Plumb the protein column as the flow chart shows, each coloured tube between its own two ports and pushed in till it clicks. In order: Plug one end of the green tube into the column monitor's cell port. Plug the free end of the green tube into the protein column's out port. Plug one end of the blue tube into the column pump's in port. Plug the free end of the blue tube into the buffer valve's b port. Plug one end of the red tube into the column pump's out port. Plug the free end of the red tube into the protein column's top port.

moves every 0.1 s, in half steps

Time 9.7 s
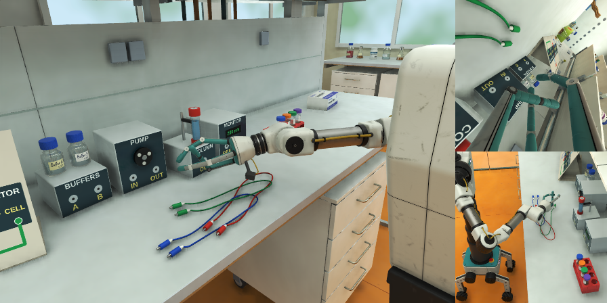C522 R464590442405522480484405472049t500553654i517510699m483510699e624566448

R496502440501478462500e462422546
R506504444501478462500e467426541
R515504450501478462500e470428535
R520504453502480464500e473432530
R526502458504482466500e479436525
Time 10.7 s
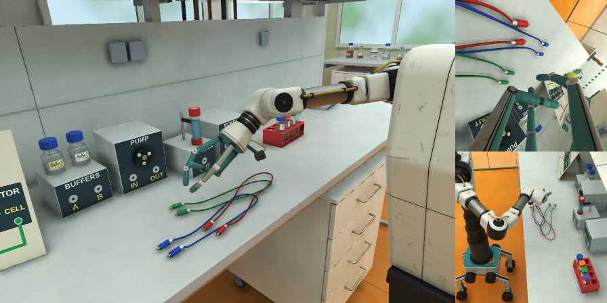C522 R474595424434563459450423461049t500553654i517510699m483510699e613540460

R527498484503490482500e493466507
R522498488502492486500e495472505
R518498491502494488500
R512498492
hold
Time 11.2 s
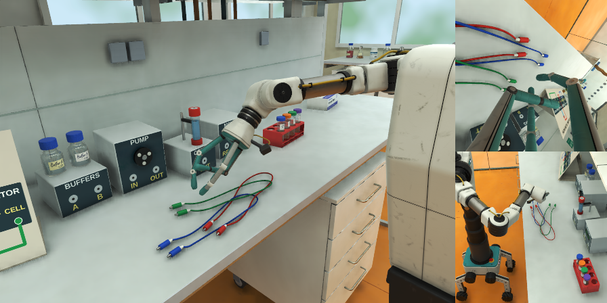C522 R480595421443570457444429458049t500553654i517510699m483510699e612534461

hold
R501498496500500498500
R500498498
hold
hold
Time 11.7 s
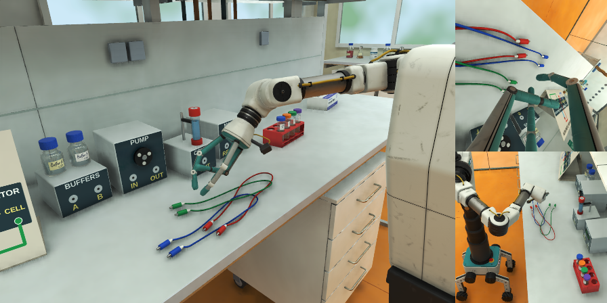C522 R480595421444571457443429457049t500553654i517510699m483510699e611534461

hold
R490508521
R482518546
R469530574
R459538586e462516499
R449544581e450522497
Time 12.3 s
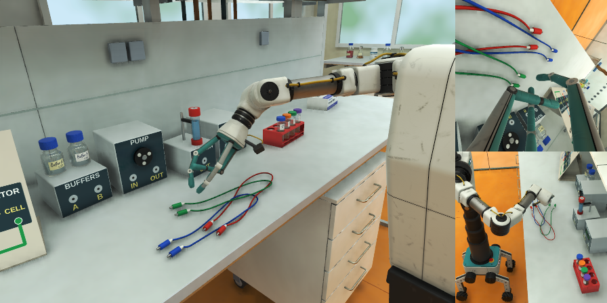C522 R476600432444571457444429457049t500553654i517510699m483510699e607536461

R444546563e440524496
R448540534502500500500e444524494
R456532511e454518494
R468520497
R481510495
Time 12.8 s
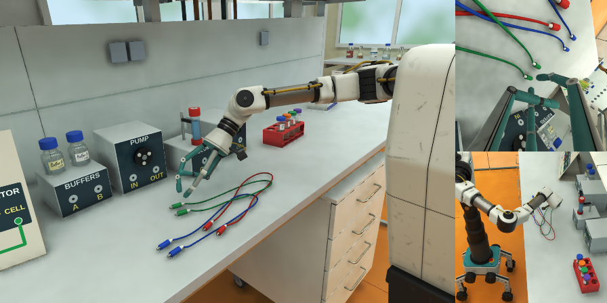C522 R465608440444571457444429457049t500553654i517510699m483510699e596540460

R490504496
hold
hold
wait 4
R503498496
hold
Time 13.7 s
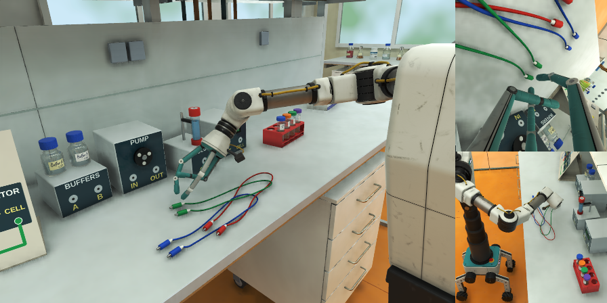C522 R464609440444571457444429457049t500553654i517510699m483510699e595540460

hold
hold
hold
R505514497500506500500
R507530497500512500500
R509540497500512500500
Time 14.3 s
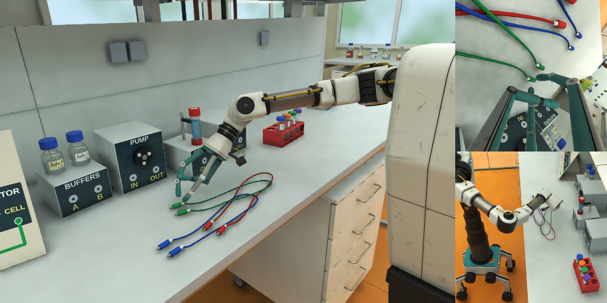C522 R465612441442571459442429459049t500553654i517510699m483510699e596541460

R504536499500508500500
R502524498
hold
hold
hold
Ri493496501m507496501
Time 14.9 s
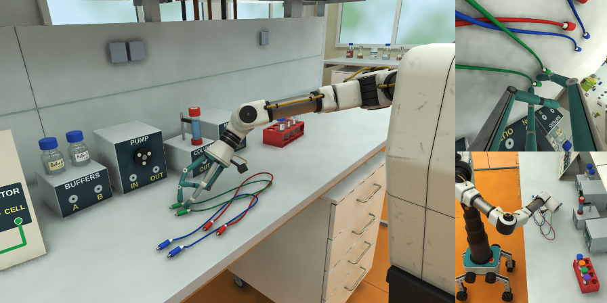C522 R465617441441571461441429461049t500553654i517510699m483510699e597544459

Ri486492495m514492495
Ri486492495m514492495
Ri487492494m513492494
Ri486493494m513493494
Rm513494494
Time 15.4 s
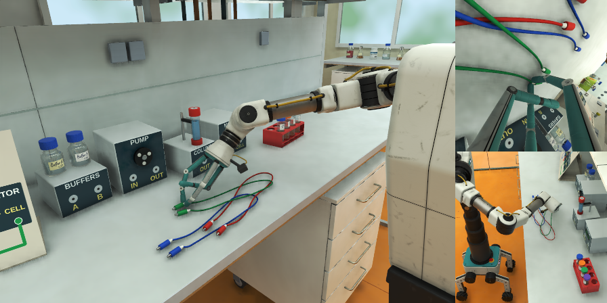C522 R465616441441571461441429461033t500553654i507502696m492503697e597544459

Ri487496494m513495494
Ri488497495
Ri488497496
Rm513496495
hold
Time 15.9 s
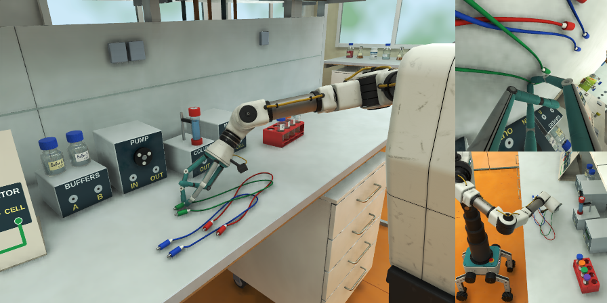C522 R465616441441571461441429461033t500553654i507501696m492502696e597544459

hold
hold
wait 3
R500478498500502500500
R502454498500506500500
R512426510500518500500e539458511
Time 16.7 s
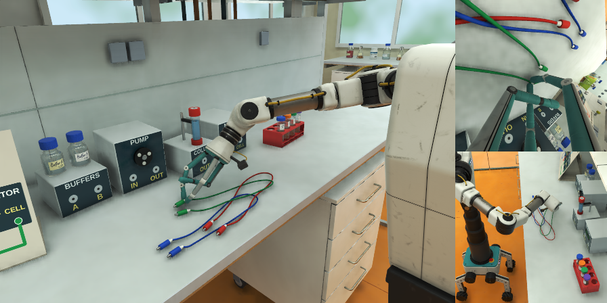C522 R466612441440571462440429462033t500553654i507500696m492501696e598543460

R528416525500530498500i488499496
R548426549500538498500
R563446568500542500500
R573466582500544500500
R577480584500546500500
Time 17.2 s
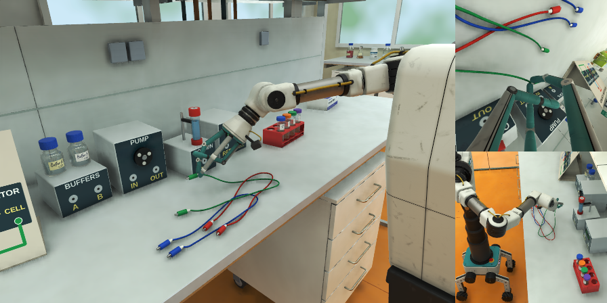C522 R477600456432571481431430481033t500553654i507500696m492501696e614534461

R576484586500546498500e586488486
R576488586500546498500e582488484
R576488586500546498500
R574492586500544500500
R574496586500546500500
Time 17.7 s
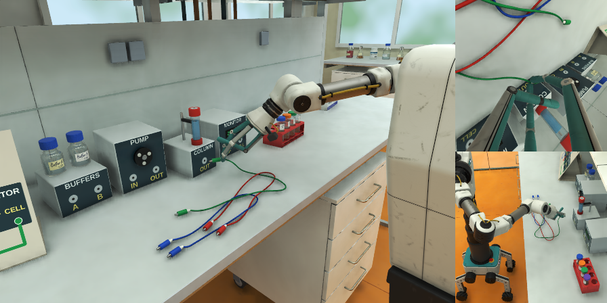C522 R493598477431572504428431506033t500553654i507500696m492501696e632532457

R574500586500546500500
R574504586500546498500
R574508588500546498500
R572510588500546498500
R570512587502546498500e529500487
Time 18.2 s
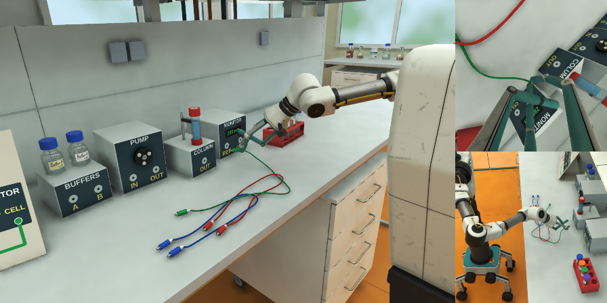C522 R510600498437573527434431530033t500553654i507500696m492501696e642534453

R567512591502546498500
R561514592502544498500
R543518589500538498500
R524522583500530500500
R502520569500520500500
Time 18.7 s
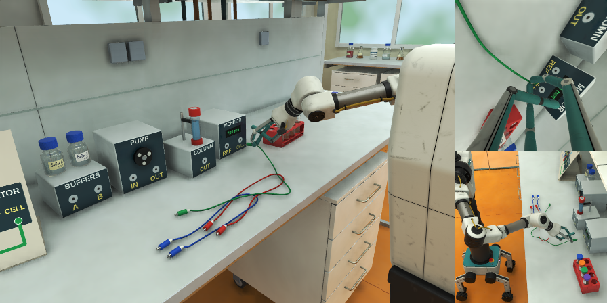C522 R521604519448573544444432548033t500553654i507500696m492501696e643535452

R489516551
R489510531
R491504515
R497500506
hold
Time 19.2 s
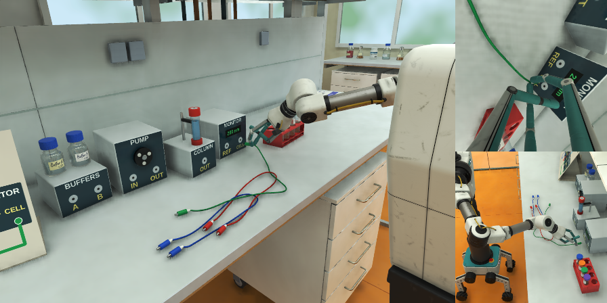C522 R519606525449573545446432549033t500553654i507500696m492501696e638537454

R498498498
hold
hold
R498498512506502503500
R495500528507502505500
R490500533507502507500
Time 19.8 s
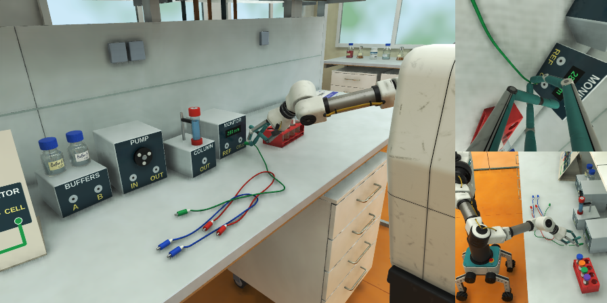C522 R519607528448571547447430548033t500553654i507500696m492501696e638538454

R487498528507502505500
R487498518
R490498512
R491496507
R491496505
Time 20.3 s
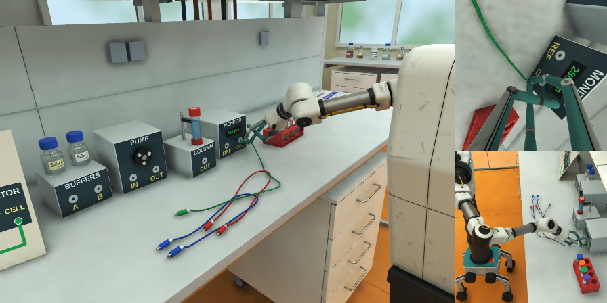C522 R516607532447569549449428547033t500553654i507500696m492501696e635540455

R489494504
R485494504
R483492505
R483492505
R485492504
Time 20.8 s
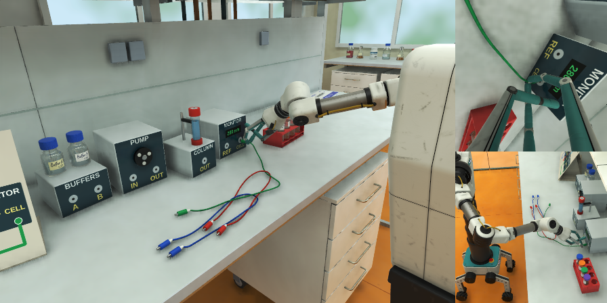C522 R515606534448569550449428547035t500553654i506494694m491496695e633540455

Ri490506498m514503496
Ri491507499m514504497
hold
Rm513504497
hold
R497498495
R503498492
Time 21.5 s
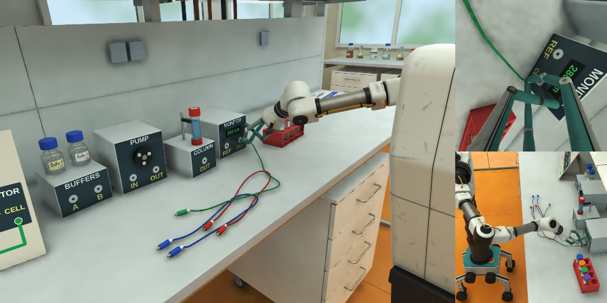C522 R515606534448569550449428547035t500553654i506494694m491496695e632540455

R510500488
R513498486
R513496486i490503497m512500496
R512492488i489499496m512497495
Rm512496495
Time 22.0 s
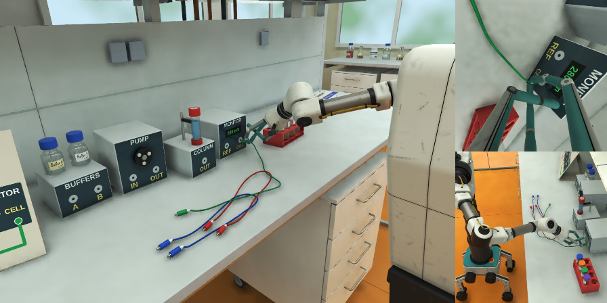C522 R517606532447569550449428546033t500553654i507499695m492501696e635540454

R503492492
hold
hold
hold
R501500496503506505500
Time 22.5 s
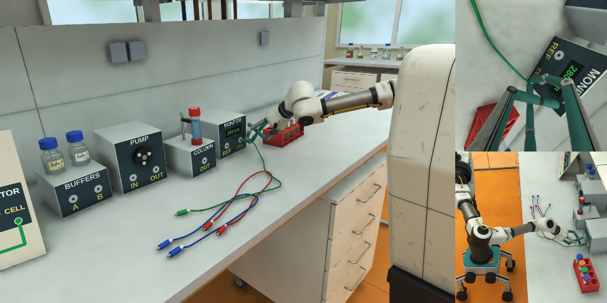C522 R518605531447569550449428547033t500553654i507499695m492501696e636540454

R498504498505512509500e501516496
R494504499505512509500
R491500503
R489498504
R489498504502500500500
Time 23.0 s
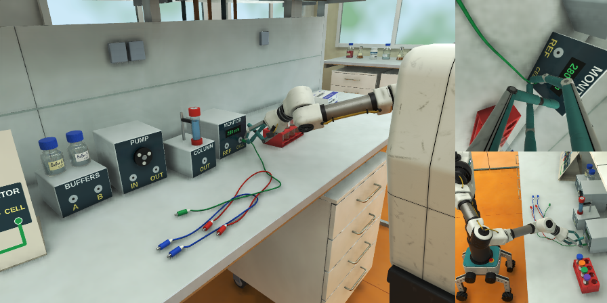C522 R516606532448566554455425548033t500553654i507499695m492501696e636542454

R487496504
R485494505
R485492505
R483492505
R485492504
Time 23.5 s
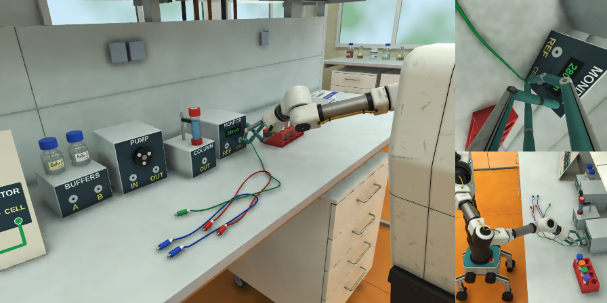C522 R515606534448566555455425548035t500553654i505493693m491496695e633543454

Rm513502497
Ri492507499
R490494500
hold
hold
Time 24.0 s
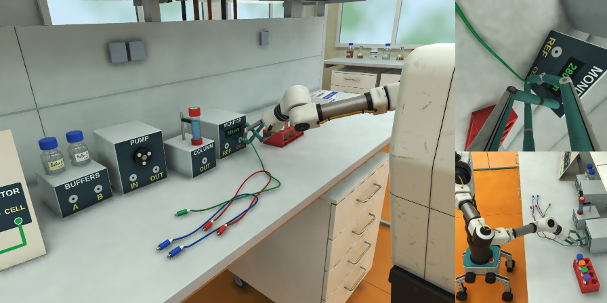C522 R514606534448566555455425548036t500553654i505492693m491495695e633543455

R496496497i493508500
R501496492
R508498489
R510498490
R510496490i491504498m512499496
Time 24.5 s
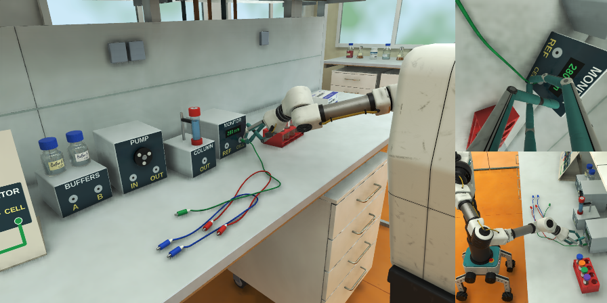C522 R516606533447565555455424547033t500553654i507498695m492501696e635543454

R510496492i491501497m512496495
Ri490500497
R503496494
hold
hold
R499496494500506500500
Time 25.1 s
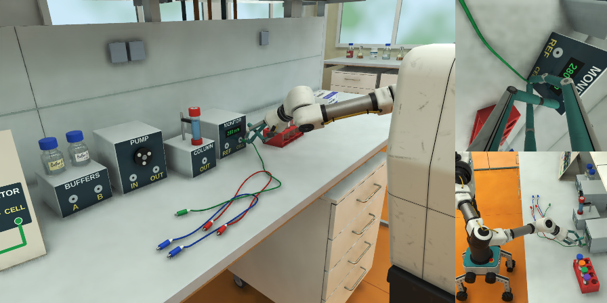C522 R517606532448565555455424547033t500553654i507497695m492500696e636542453

R497496493500510500500
R495498493500510500500
R496498497
R498496500
R498496502
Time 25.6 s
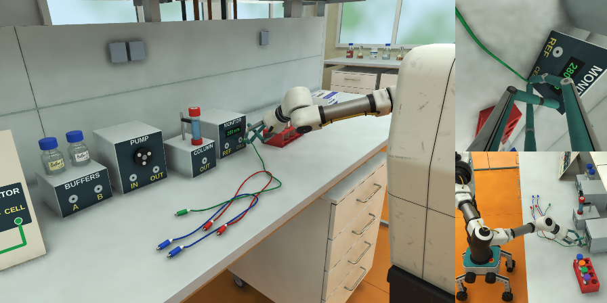C522 R516606532450565557457424550033t500553654i507497695m492500696e635544454

R496494499
R494494499
R496496499
R498498502
hold
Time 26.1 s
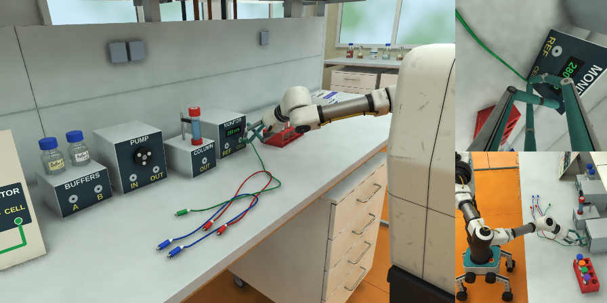C522 R516606533450565557457424550033t500553654i507497695m492500696e634544454

R496498499
R492496499
R490496500
R488496500
R489496502
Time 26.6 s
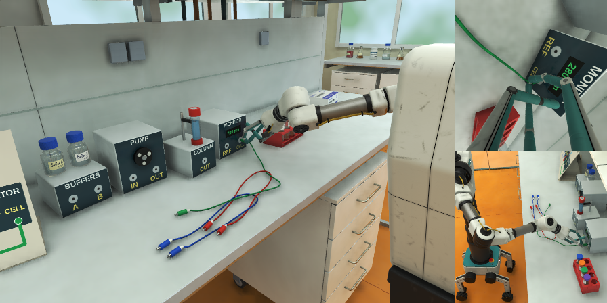C522 R514606533450565557457424550034t500553654i506495694m492498695e633544454

hold
R494496501
hold
hold
R496496499
hold
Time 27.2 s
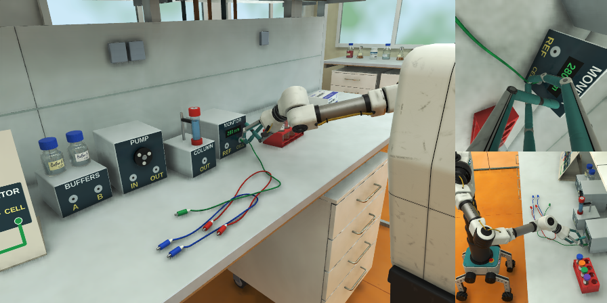C522 R514606533450566557457424550034t500553654i506495694m492497695e632544454

R492496501
R487494502
R485494504e487494506
R483492505
R483492507i492506499m513503497
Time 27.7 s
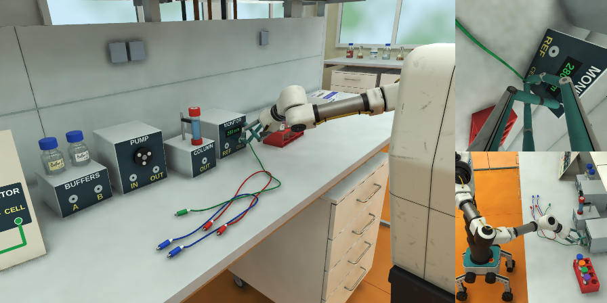C522 R513605534451566557457425550037t500553654i506492693m491493694e631544455

R482492509
R482492511
R482494509
R482492509
hold
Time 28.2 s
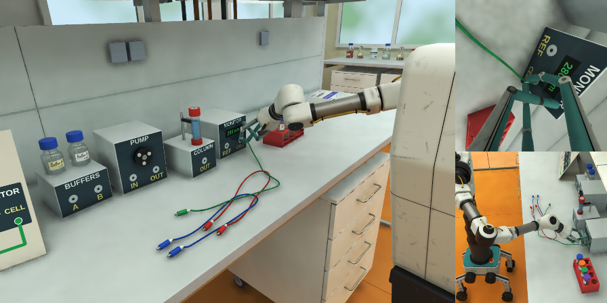C522 R512605535451566557457425550040t500553654i505489692m491490693e628543456

R485492507m511506499
R487494506
R494496499
R504500490
R513502486
R517504485i492507499m513504497
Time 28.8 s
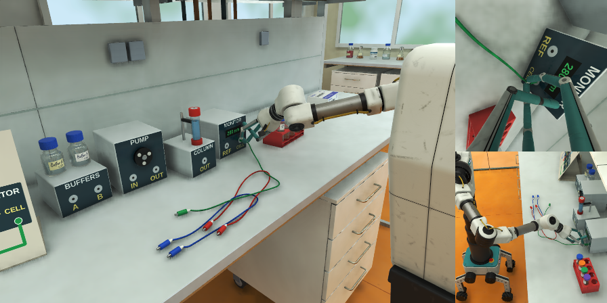C522 R512605534451566557457425550036t500553654i505494693m491495694e630544455

R513502486
Ri490500496
Ri489498496m511498496
Rm511499496
hold
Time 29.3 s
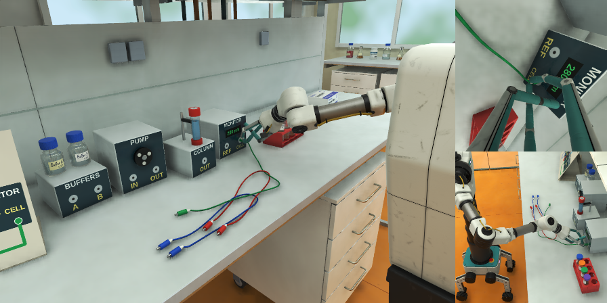C522 R513606533450565557458424549033t500553654i506499695m491500696e632544455

Ri510505501m492504499
Ri509504500m494503498
Rm493502498
Ri510507502m492506502
Ri505507503m496506503
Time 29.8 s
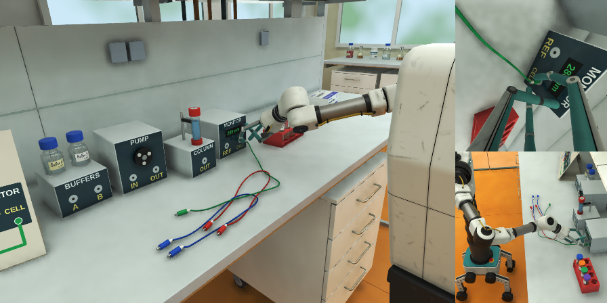C522 R514606533450565557457424550048t500553654i518506696m482506695e632544454

Ri501505503m500504503
Ri498502502m502502503
hold
Ri499501501m500501502
R500496498m500501501
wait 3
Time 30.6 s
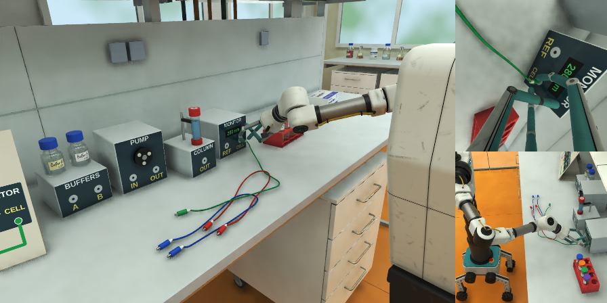C522 R514606533450565557457424550050t500553654i517510699m483510700e632544454

R515478484
R527456470500494498500
R536436447500482498500
R533432429501468496500
R511448411499460496500
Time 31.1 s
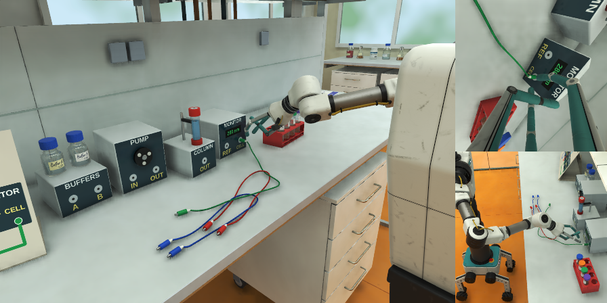C522 R519596524445566551451425544050t500553654i517510699m483510700e641538452

R489468399499456494500
R468488393499454494500
R456500393499454494500e506478501
R449506396499452494500e493484507
R447508395499454494500
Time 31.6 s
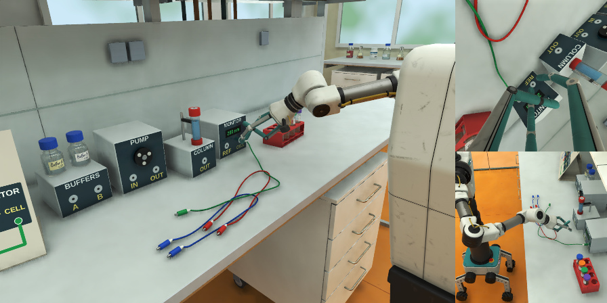C522 R511595501434569530436427525050t500553654i517510699m483510700e646533451

R447510397499454496500
R447510395497454495500
R447508397499454494500
R445508395499452494500
R445510395499452494500
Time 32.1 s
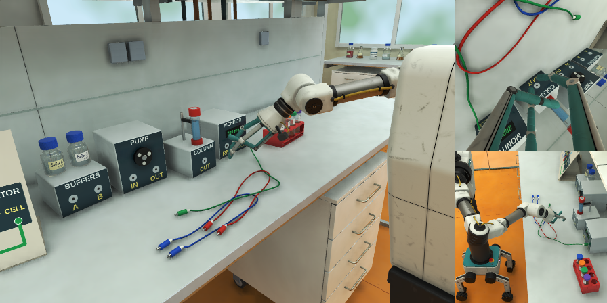C522 R499598477430572506428430501050t500553654i517510699m483510700e639532454

R447510397499454494500e450492520
R447510397499454494500e442492520
R445508397499454494500e433492521
R443510395499454494500
R443510397499454494500
